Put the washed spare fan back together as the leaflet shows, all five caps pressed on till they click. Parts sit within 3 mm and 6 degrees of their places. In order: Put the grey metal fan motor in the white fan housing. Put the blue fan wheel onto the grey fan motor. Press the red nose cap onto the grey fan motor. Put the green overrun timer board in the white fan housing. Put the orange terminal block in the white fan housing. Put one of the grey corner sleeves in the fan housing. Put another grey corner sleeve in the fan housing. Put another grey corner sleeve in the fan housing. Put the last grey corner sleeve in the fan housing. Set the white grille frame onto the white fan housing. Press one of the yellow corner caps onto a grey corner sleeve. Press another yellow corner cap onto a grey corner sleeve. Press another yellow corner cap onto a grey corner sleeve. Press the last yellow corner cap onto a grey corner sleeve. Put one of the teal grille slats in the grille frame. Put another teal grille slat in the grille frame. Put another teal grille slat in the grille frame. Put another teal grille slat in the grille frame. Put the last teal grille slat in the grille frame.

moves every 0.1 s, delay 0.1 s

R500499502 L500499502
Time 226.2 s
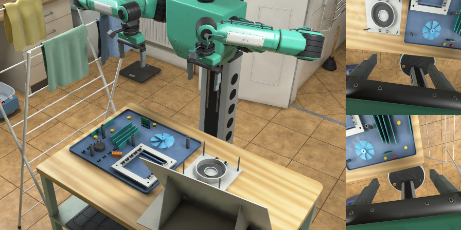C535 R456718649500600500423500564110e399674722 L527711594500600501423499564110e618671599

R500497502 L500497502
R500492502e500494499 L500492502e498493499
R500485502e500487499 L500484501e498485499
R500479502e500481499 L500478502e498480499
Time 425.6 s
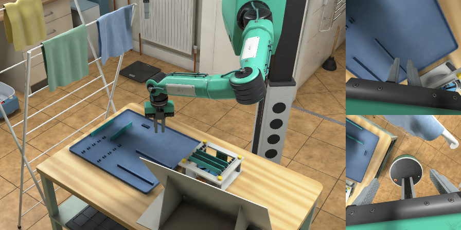C535 R469685702500600500493500600110e482642793 L481763591501600500600499502016e551679542

L458500527500519501500
L458500528500519500500
L458500527500520500500
L458500527500520501500e455504528
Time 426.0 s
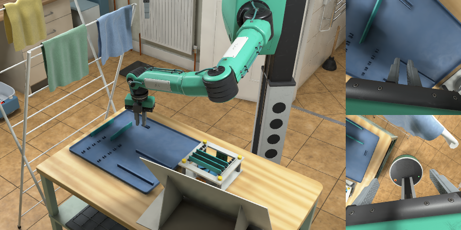C535 R469685702500600500493500600110e482642793 L462764603501600500596499473016e531683552

L459501527499519501500
L463506525499517501500
L468514522500515501500
L481525513500509501500
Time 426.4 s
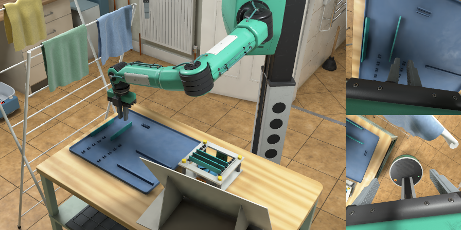C535 R469685702500600500493500600110e482642793 L444767614501600500585499447016e515685564

L494533505500503501500
L501530500
L502520499
L502510500
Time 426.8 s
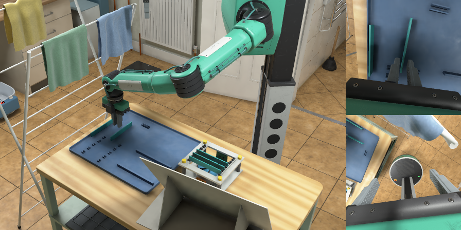C535 R469685702500600500493500600110e482642793 L440779615501600500582499442016e512692568

L502503501500500500500
L501499501
hold
hold
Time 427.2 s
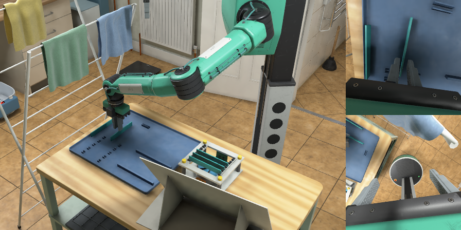C535 R469685702500600500493500600110e482642793 L440781616501600500582499442016e512692568

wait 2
L503503503e497499503
L505507505
L504509505
L502509502
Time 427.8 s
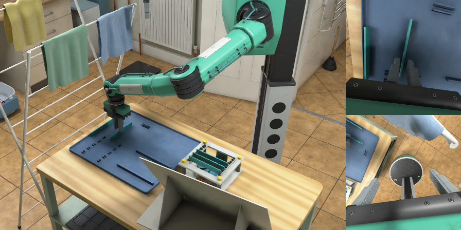C535 R469685702500600500493500600110e482642793 L441783617501600500582499442016e512693569

L501508501
L501506501
L501503501
hold
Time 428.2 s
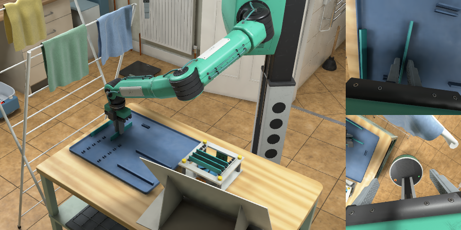C535 R469685702500600500493500600110e482642793 L441787617501600500582499442016e512694569

hold
L502499501500499500484
hold
hold
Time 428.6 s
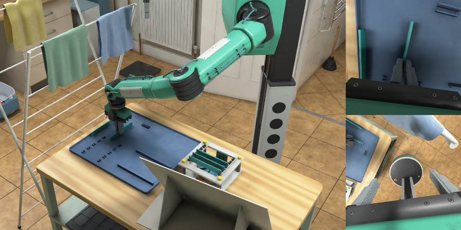C535 R469685702500600500493500600110e482642793 L441787617501600500582499443003e512695569

hold
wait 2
L501491501
L501482501
L501472500
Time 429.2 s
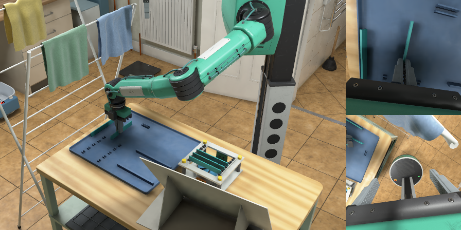C535 R469685702500600500493500600110e482642793 L441784617501600500582499443003e512693568

L502464499
L508459496500497500500
L516461492500493500500e512479484
L530475485500488500500
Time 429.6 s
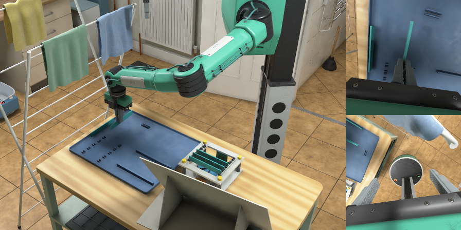C535 R469685702500600500493500600110e482642793 L445768615500600500585500447003e516685562

L541489479500483500500
L545496476500481499500
L544497476500481499500
L544497477500480500500
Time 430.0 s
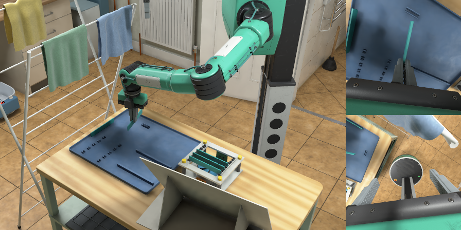C535 R469685702500600500493500600110e482642793 L463764605500600500596500472003e533682550

L545497477500480500500
L545497477500481499500
L544497477500481499500
L544497476500481500500
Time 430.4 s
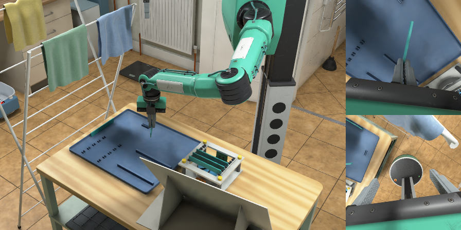C535 R469685702500600500493500600110e482642793 L483763594500600500600500502003e553680541

L545497476500481500500
L545496477500481499500
L544497477500481499500
L544497477500481500500
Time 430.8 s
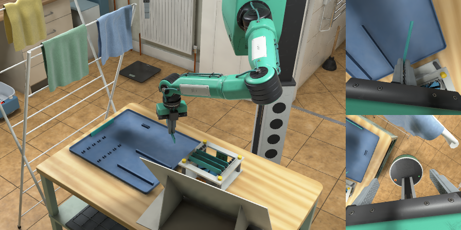C535 R469685702500600500493500600110e482642793 L502762583500600499595500532003e576675537

L544496477500481500500
L545496477500480500500
L545497477500480500500e550487506
L544497477500481499500e550488509
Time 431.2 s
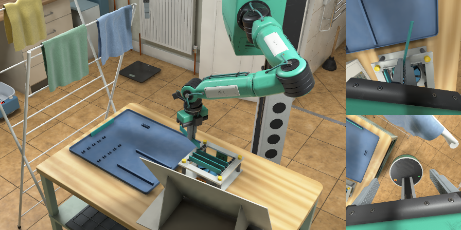C535 R469685702500600500493500600110e482642793 L522761573500600499581501559003e599668539

L543496477500481499500e548487512
L541497478500482500500
L537499481500484500500
L525505488500490500500
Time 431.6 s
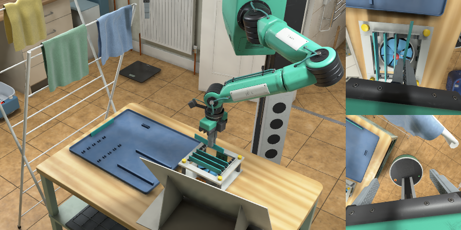C535 R469685702500600500493500600110e482642793 L540760563500600500562500578003e620661545

L512510495500495499500
L503507499
hold
L501499500
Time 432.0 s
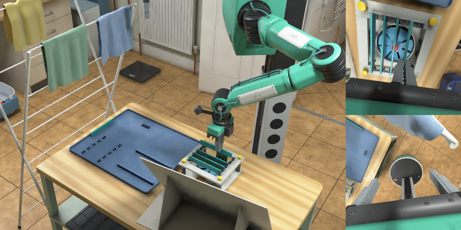C535 R469685702500600500493500600110e482642793 L543764561501600500558499581003e620661545

hold
hold
hold
L500503501500500501500
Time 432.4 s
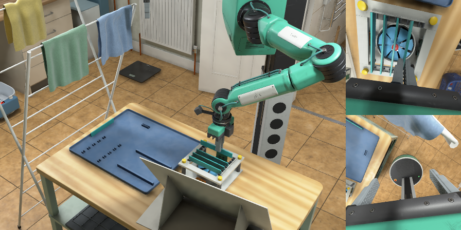C535 R469685702500600500493500600110e482642793 L543764561501600500558500581003e620661545

L500508501
L501509502
L501507502
L501503501
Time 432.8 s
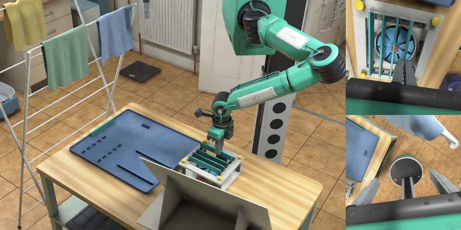C535 R469685702500600500493500600110e482642793 L543767561500600500558500581003e618661544

hold
hold
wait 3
L501500501
L501502501
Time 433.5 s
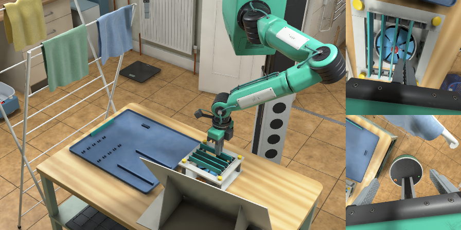C535 R469685702500600500493500600110e482642793 L543768561500600500558500581003e618661544

L501504501
L501504501e496506499
L500504501
L501504501
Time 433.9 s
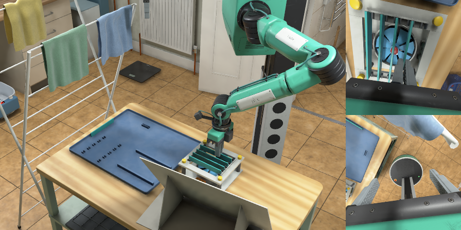C535 R469685702500600500493500600110e482642793 L543770561500600500559500581003e617662544

L501503501
hold
L501499501
hold
hold
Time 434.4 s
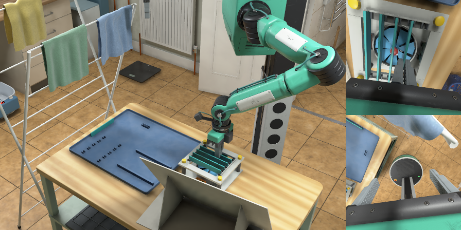C535 R469685702500600500493500600110e482642793 L543771561500600500558500581003e617662544

hold
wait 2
L501499501500500500510
L501499501500500500509
hold
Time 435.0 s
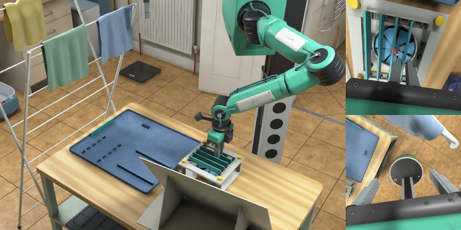C535 R469685702500600500493500600110e482642793 L543771561500600500558500581012e617662544

hold
L500496502
L501488501
L497480503500499500500
L487477509500495500500
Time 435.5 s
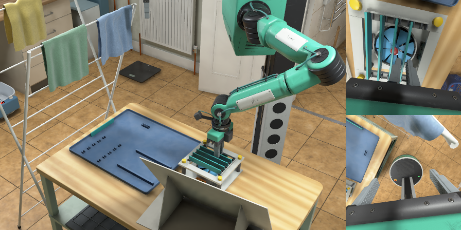C535 R469685702500600500493500600110e482642793 L543768561500600500558500581012e619662545

L475480517500490500500
L464490523500486500500
L457498527500483500504
L454500528500482500500
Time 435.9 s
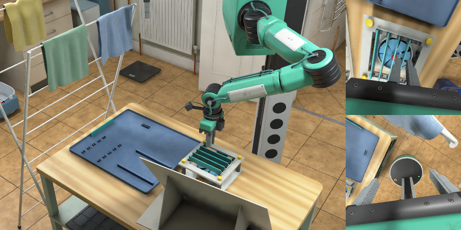C535 R469685702500600500493500600110e482642793 L530761569500600500544500590012e605667540

L455500528500483500500
L456500529500483500500
L456500529500482500500
L455500529500482500500
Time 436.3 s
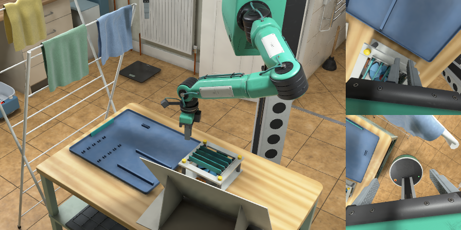C535 R469685702500600500493500600110e482642793 L509762581501600500518500598016e579674537

L455500528500483500500e442512506
L455500528500483501500e443509510
L455500528500483501500e445508513
L455500528500483501500
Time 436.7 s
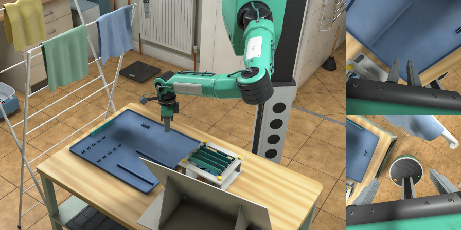C535 R469685702500600500493500600110e482642793 L488763593501600500491500600016e555678541

L456500528500482501500
L456500529500482500500
L455500529500483500500
L455500528500483501500e454506527
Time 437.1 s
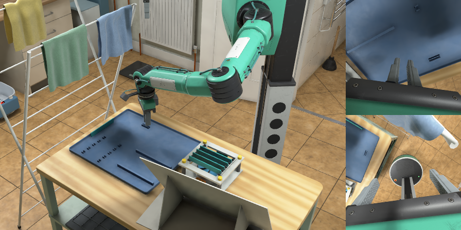C535 R469685702500600500493500600110e482642793 L467763605501600500464500593016e533683550

L456500528500483501500
L455499528499483501500
L455500528499482501500
L455500529500482501500
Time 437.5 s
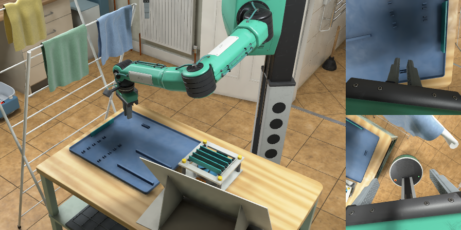C535 R469685702500600500493500600110e482642793 L447764617501600500441501581016e515686564

L456502528500483501500e463506540
L458507526500484501500e465506542
L467515520500487501500
L483528511
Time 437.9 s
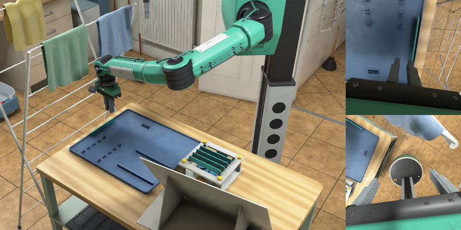C535 R469685702500600500493500600110e482642793 L427767629501600500422501563016e501689580

L496534503500499501500
L501529499500500501500
L502518498
L502508500
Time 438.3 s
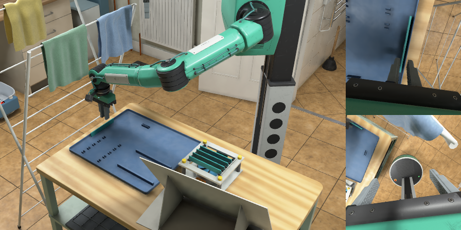C535 R469685702500600500493500600110e482642793 L424780630501600500420501560016e500696584

hold
hold
hold
hold
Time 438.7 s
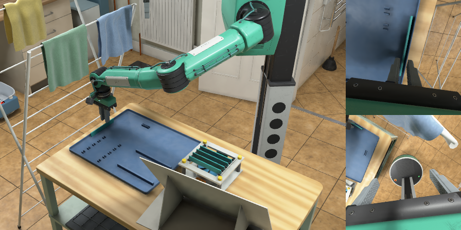C535 R469685702500600500493500600110e482642793 L425781630500600500420500560016e500696584

hold
hold
L501498500
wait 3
L499503497
L497507495
L498508497
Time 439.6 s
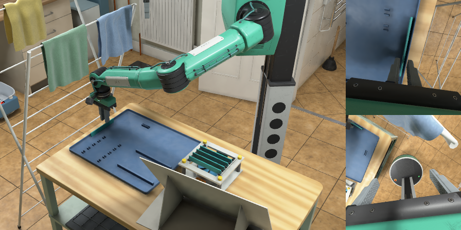C535 R469685702500600500493500600110e482642793 L424782629500600500420500560016e500697585

L500508500500499500500
L501507501
L501506500
L501503500
